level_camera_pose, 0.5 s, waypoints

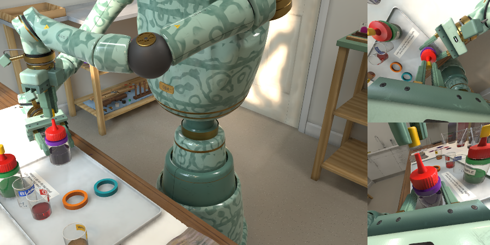R -333 538 812, 57 23 -79, -81 0 -58, 54. L -336 432 815, 0 100 0, 25 0 97, 14. Base. Camera 588, 0 50 87, 100 0 0
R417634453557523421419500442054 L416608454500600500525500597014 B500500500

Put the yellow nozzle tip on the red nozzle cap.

R417634453557522421419500442045 L416611454500600500525500597000
